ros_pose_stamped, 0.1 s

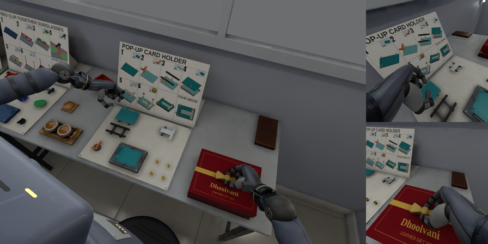R 433 -232 95, -6 56 -83, 99 11 0, 9, tips 15 29 124, 15 61 125, 7 45 63, -10 42 56, -22 42 51. L 500 301 140, -14 -41 -90, -94 34 0, 9, tips 17 -30 107, 17 -64 108, 7 -43 74, -10 -40 66, -22 -39 59. Base. Camera 134 -165 785, 53 22 -82, 44 -90 4
right_pose: {position: {x: 0.4330, y: -0.2320, z: 0.0951}, orientation: {x: -0.637, y: -0.714, z: -0.195, w: 0.218}}
right_gripper: {position: 0.0090}
right_thumb: {thumb_x: 0.0153, thumb_y: 0.0292, thumb_z: 0.1240}
right_index: {index_x: 0.0155, index_y: 0.0613, index_z: 0.1254}
right_middle: {middle_x: 0.0066, middle_y: 0.0449, middle_z: 0.0631}
right_ring: {ring_x: -0.0104, ring_y: 0.0425, ring_z: 0.0559}
right_little: {little_x: -0.0222, little_y: 0.0421, little_z: 0.0508}
left_pose: {position: {x: 0.5004, y: 0.3009, z: 0.1401}, orientation: {x: 0.561, y: -0.798, z: 0.128, w: 0.179}}
left_gripper: {position: 0.0093}
left_thumb: {thumb_x: 0.0174, thumb_y: -0.0296, thumb_z: 0.1067}
left_index: {index_x: 0.0175, index_y: -0.0643, index_z: 0.1083}
left_middle: {middle_x: 0.0065, middle_y: -0.0435, middle_z: 0.0742}
left_ring: {ring_x: -0.0100, ring_y: -0.0401, ring_z: 0.0658}
left_little: {little_x: -0.0217, little_y: -0.0392, little_z: 0.0592}
base: {forward: 0.0000, left: 0.0000, turn_left: 0.000}

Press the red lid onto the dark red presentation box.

right_pose: {position: {x: 0.4332, y: -0.2320, z: 0.0879}, orientation: {x: -0.636, y: -0.715, z: -0.197, w: 0.214}}
right_gripper: {position: 0.0000}
right_thumb: {thumb_x: 0.0162, thumb_y: 0.0390, thumb_z: 0.1219}
right_index: {index_x: 0.0174, index_y: 0.0519, index_z: 0.1225}
right_ring: {ring_x: -0.0106, ring_y: 0.0426, ring_z: 0.0556}
right_little: {little_x: -0.0215, little_y: 0.0413, little_z: 0.0507}
left_pose: {position: {x: 0.5005, y: 0.3010, z: 0.1401}, orientation: {x: 0.561, y: -0.798, z: 0.128, w: 0.179}}
left_gripper: {position: 0.0089}
left_thumb: {thumb_x: 0.0176, thumb_y: -0.0302, thumb_z: 0.1069}
left_index: {index_x: 0.0174, index_y: -0.0643, index_z: 0.1083}
left_middle: {middle_x: 0.0065, middle_y: -0.0435, middle_z: 0.0745}
left_ring: {ring_x: -0.0101, ring_y: -0.0403, ring_z: 0.0653}
left_little: {little_x: -0.0214, little_y: -0.0392, little_z: 0.0592}
base: {forward: 0.0001, left: 0.0000, turn_left: 0.000}
